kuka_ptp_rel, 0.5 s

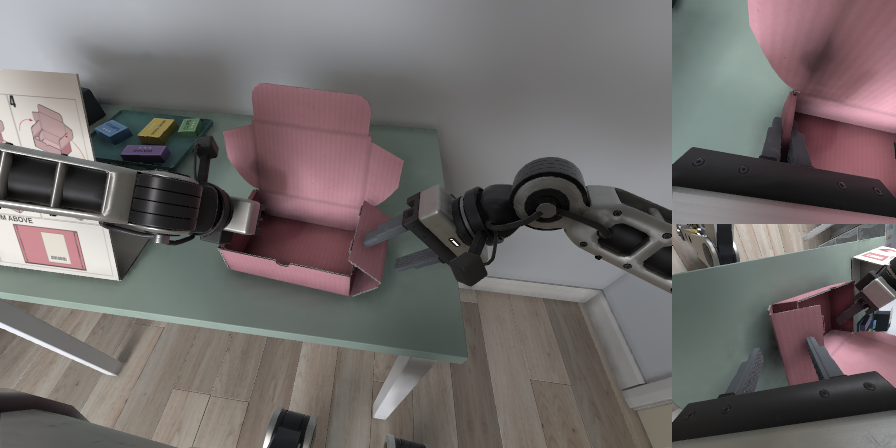R joints 57 42 -71 115 -97 57 -115, 381 -7 66, 3 68 -73, 2 73 68, 61. L joints 94 64 -124 132 -152 60 -91, 427 238 36, 62 -1 -78, -3 -100 -1, 9. Torso joints 324. Base. Head 12 50. Camera 115 16 433, 63 13 -77, 21 -98 0

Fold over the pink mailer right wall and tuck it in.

R: PTP_REL {A1 7.85, A2 -13.29, A3 -6.66, A4 -1.67, A5 -15.85, A6 10.73, A7 15.85}
R: GRIP(44.8)
L: PTP_REL {A1 0.05, A2 -0.03, A3 0.04, A4 0.03, A5 0.10, A6 0.08, A7 -0.03}
L: GRIP(0.2)
